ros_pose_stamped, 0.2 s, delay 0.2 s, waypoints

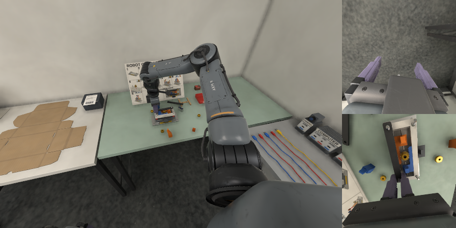R 336 -700 876, -1 -3 -100, -34 94 -2, 15. L 488 -49 775, 0 0 -100, 0 -100 0, 94. Base. Head -84 44. Camera 169 -82 1447, 8 -72 -69, -99 -10 0
right_pose: {position: {x: 0.3357, y: -0.6999, z: 0.8765}, orientation: {x: 0.173, y: -0.985, z: 0.012, w: 0.007}}
right_gripper: {position: 0.0150}
left_pose: {position: {x: 0.4881, y: -0.0491, z: 0.7748}, orientation: {x: 1.000, y: 0.000, z: 0.000, w: 0.000}}
left_gripper: {position: 0.0940}
base: {forward: 0.0000, left: 0.0000, turn_left: 0.000}
head: {pan: -1.466, tilt: 0.766}

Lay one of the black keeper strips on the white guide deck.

right_pose: {position: {x: 0.3323, y: -0.6983, z: 0.8726}, orientation: {x: 0.173, y: -0.985, z: 0.012, w: 0.007}}
right_gripper: {position: 0.0000}
left_pose: {position: {x: 0.4876, y: -0.0491, z: 0.7751}, orientation: {x: 1.000, y: 0.000, z: 0.000, w: 0.000}}
base: {forward: 0.0000, left: 0.0003, turn_left: 0.001}
head: {pan: -1.459, tilt: 0.768}
